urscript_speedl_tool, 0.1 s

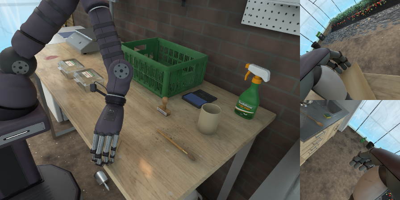R -279 33 257, 0 100 0, 63 0 -77, 114, tips 15 -24 137, 21 109 141, 4 109 141, -13 110 136, -28 111 118. L -116 481 450, 0 100 -2, 22 2 98, 106, tips 15 18 140, 21 -103 140, 4 -104 140, -12 -98 136, -28 -101 121. Camera 494, 3 54 84, 100 -5 0

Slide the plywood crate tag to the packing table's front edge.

speedl(in_tool([0.000, 0.000, 0.000, 0.00, 0.00, 0.00]), a=5) # right
rq_move(0) # right
set_thumb([0.000, 0.000, 0.000]) # right
set_index([0.000, 0.000, 0.000]) # right
set_middle([0.000, 0.000, 0.000]) # right
set_ring([0.000, 0.000, 0.000]) # right
set_little([0.000, 0.000, 0.000]) # right
speedl(in_tool([0.042, 0.003, 0.003, 0.01, 0.00, 0.66]), a=5) # left
rq_move(26) # left
set_thumb([0.000, 0.000, 0.000]) # left
set_index([0.000, 0.000, 0.000]) # left
set_middle([0.000, 0.000, 0.000]) # left
set_ring([0.000, 0.000, 0.000]) # left
set_little([0.000, 0.000, 0.000]) # left
